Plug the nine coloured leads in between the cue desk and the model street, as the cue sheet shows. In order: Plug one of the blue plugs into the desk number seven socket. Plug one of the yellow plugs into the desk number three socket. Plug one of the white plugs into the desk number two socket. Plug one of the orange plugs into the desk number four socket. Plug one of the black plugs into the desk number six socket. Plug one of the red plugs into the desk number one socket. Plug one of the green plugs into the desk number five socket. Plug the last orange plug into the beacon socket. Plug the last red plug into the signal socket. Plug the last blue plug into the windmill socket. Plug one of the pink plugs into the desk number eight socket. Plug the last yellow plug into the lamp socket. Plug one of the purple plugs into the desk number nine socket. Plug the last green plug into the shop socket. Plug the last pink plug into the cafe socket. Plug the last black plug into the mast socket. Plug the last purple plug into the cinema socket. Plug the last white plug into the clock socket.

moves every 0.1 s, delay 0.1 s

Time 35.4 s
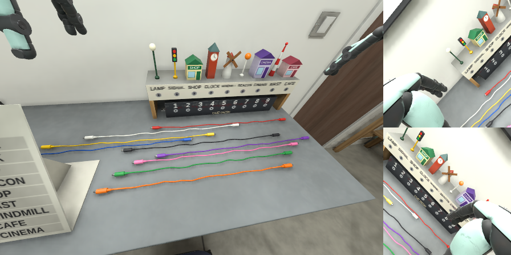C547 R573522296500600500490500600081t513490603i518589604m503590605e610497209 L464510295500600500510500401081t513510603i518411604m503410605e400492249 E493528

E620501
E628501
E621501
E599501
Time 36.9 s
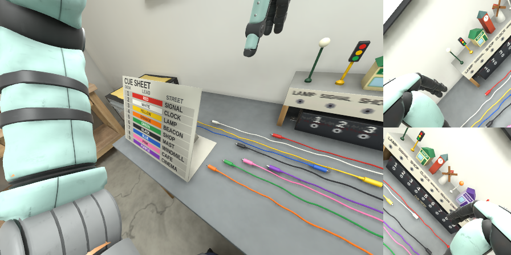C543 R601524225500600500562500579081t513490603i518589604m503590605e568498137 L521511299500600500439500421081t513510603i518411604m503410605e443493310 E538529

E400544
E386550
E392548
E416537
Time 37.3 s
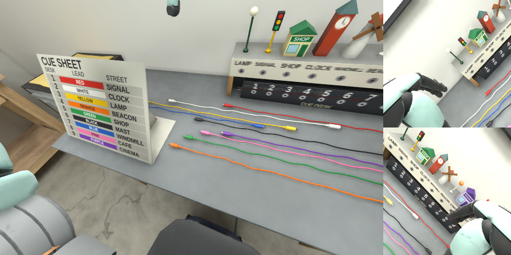C554 R597520257500600500535500594081t513490603i518589604m503590605e591494163 L498507304500600500465500406081t513510603i518411604m503410605e421490292 E521537

hold
hold
hold
hold
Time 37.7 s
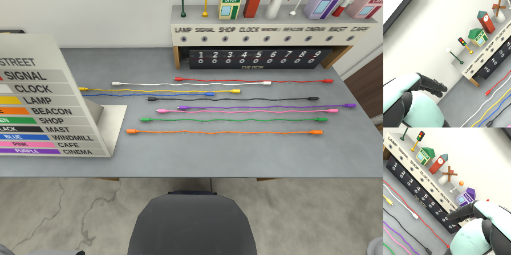C565 R581517291500600500503500600081t513490603i518589604m503590605e607491200 L473504303500600500498500400081t513510603i518411604m503410605e403487265 E501546

hold
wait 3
Li499500500m500508500
Li497500500m500529494
Li496500500m501547476
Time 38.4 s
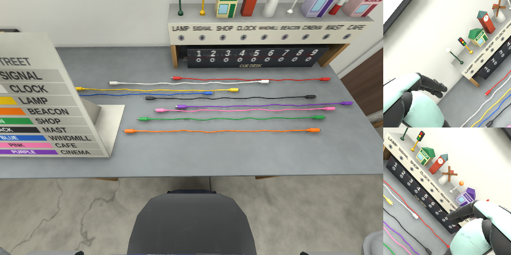C565 R581517291500600500502500600081t513490603i518589604m503590605e607491201 L472504303500600500498500400081t513510603i517411604m503415605e403487264 E500546

Li496500500m502542464
Lm502524467
hold
Lm500502493
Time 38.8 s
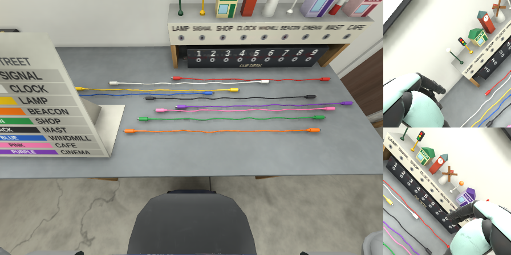C565 R581517291500600500502500600081t513490603i518589604m503590605e607491201 L472504303500600500498500400061t513510603i513412604m505462569e403487264 E500546

Lm500501495
Lm500500496
Ri499500500m500492500
Ri497500500m500471494
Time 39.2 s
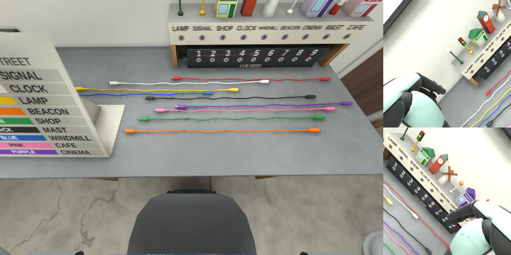C565 R581517291500600500502500600081t513490603i518589604m503589605e607491201 L472504303500600500498500400060t513511603i513412604m505463563e403487264 E500546

Ri496500500m501453476
Ri496500500m502458464
Rm502476467
hold
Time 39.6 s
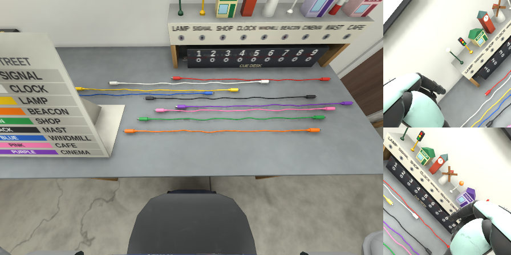C565 R581517291500600500502500600064t513490603i514589604m504544584e607491201 L472504303500600500498500400060t513511603i513412604m505463562e403487264 E500546

hold
Rm500499495
R500497498m500500496 L500497498
R500490497501500500500e502493500 L500491497501500500500e500489493
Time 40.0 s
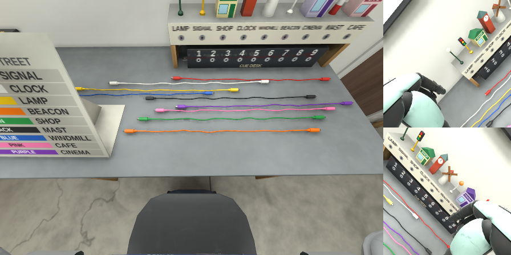C565 R581516291500600500502500600060t513489603i513588604m505536564e607491201 L472503302500600500498500400060t513511603i513412604m505463562e403487264 E500546

R500481496e504483499 L499482495e499477485
R499475495501500500500e504475500 L499474494e500470484
R499472495e503473502 L499471496e502470487
R499474498e502473503 L499474499e502473490
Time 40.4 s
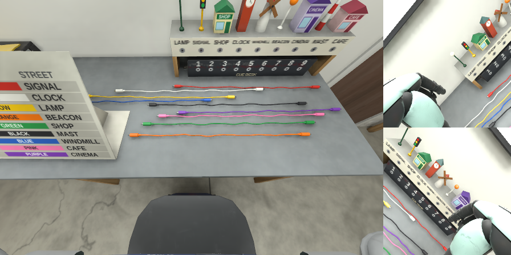C562 R581517295500600501502499600060t513489603i513588604m505537562e608494205 L472504306500600501498501400060t513511603i513412604m505463562e403487264 E500546

R500479501e502474503 L500479501e502476493
R500481502e502475502 L499481503e501477494
R499481502e502475503 L499481502e501478494
R499484501500500500500e502476503 L499485501e500479495
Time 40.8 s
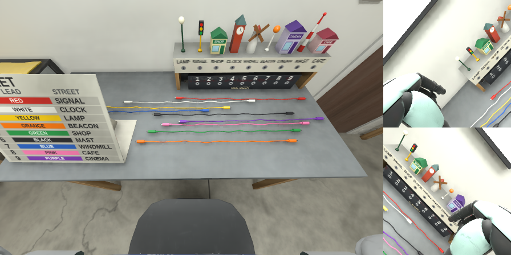C559 R581520303500600500502500600060t513489603i513588604m505537562e609495212 L472507314500600501498501400060t513511603i513412604m505463562e404488266 E500546

R499492500e503483504 L499493501e499486498
R499499500500500500500 L499499501e500495500
hold
hold
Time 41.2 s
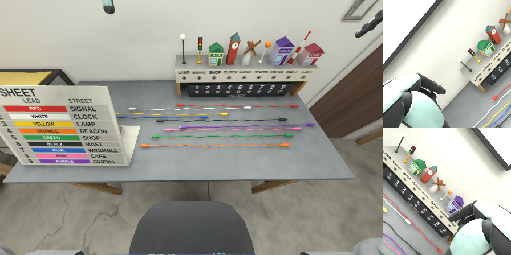C557 R581525307500600500502500600060t513489603i513588604m505537562e610494217 L472512319500600501498501400060t513511603i513412604m505463562e404488269 E500546

hold
R500497498 L500498497i500501500
L501500497500500500500t500494501i500506501
L503505499500501500500t500491499i500511494
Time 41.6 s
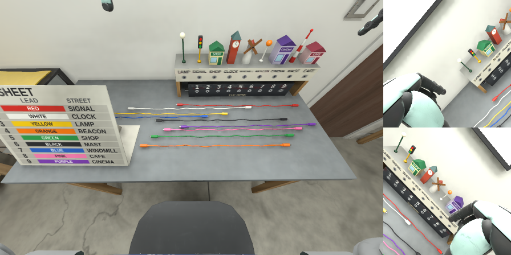C557 R581525307500600500502500600060t513489603i513588604m505537562e610494216 L473512318500600501498501400059t513510603i513414605m505463562e404488268 E500546

L507520503500508504500t500488495i500510491
R499498499 L512534506500516509500t500487488i500508488
L514544507501520511500t500489490i500505492
L514550507503521511500t500494499i500504500m500500499
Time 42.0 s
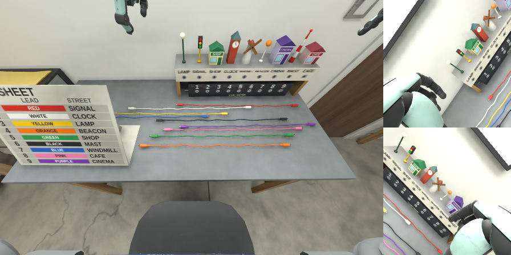C557 R581524307500600500502500600060t513489603i513588604m505537562e610494217 L477523321491600501482500402036t513495597i513428596m505463562e406491273 E500546

L514551506504522510500t500500498i500500498m501500500
L514552505504521509500t500498497i500500499
L514553504505521509500t500492497i501507498m500500499
L513552505506521509500t500501499i500500498m499500500
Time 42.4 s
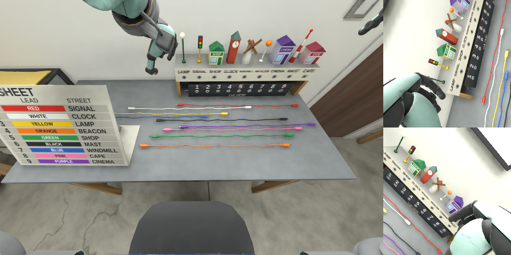C557 R581524307500600500502500600060t513489603i513588604m505537562e610494216 L483547324477596513451500413031t513491593i513430594m506463562e407501284 E500546

L512551505507521509500t500500499i500499500
L510549504507519508500t500495498i500504498m500500499
L507536502504512504500t500501498i500499498m500500501
L503521500t500498500i500503499m501500500
